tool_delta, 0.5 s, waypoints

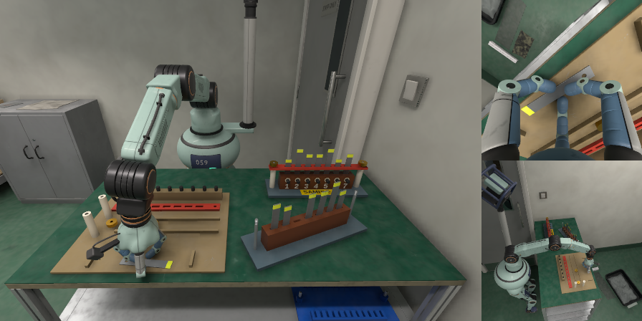R -245 484 368, -13 99 2, -36 -6 93, 18, tips 0 -19 133, 11 7 130, -16 11 133. Base. Camera 493, 0 47 88, 100 0 0

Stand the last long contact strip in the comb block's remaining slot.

R499507494501501491485t500503499i500500500m503496497 B500500500
